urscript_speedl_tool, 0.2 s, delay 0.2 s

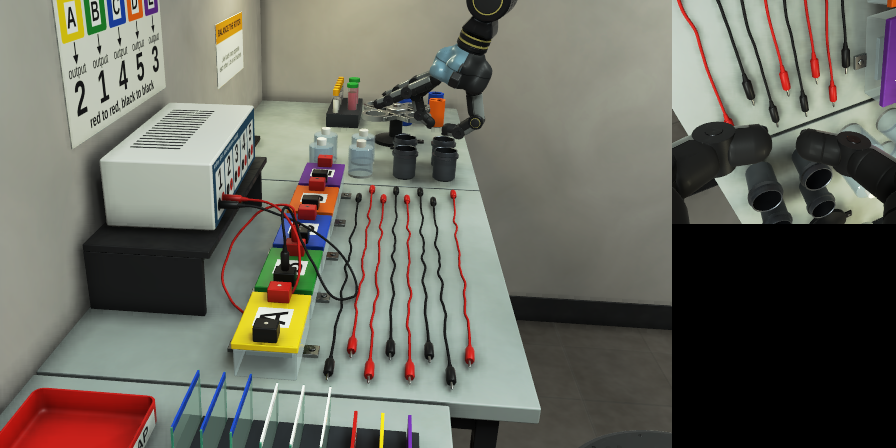R 213 372 1366, -27 95 18, -89 -31 33, 16, tips 0 -20 158, 30 125 157, 0 18 160, -30 125 157. Base. Camera 550, 1 39 92, 100 -2 0

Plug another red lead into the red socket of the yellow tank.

speedl(in_tool([-0.144, -0.093, 0.165, 0.35, 0.04, -0.54]), a=5)
rq_move(229)
set_thumb([0.000, 0.000, 0.000])
set_index([0.000, 0.000, 0.000])
set_middle([0.000, 0.000, 0.000])
set_ring([0.000, 0.000, 0.000])
set_base([0.000, 0.000, 0.00])
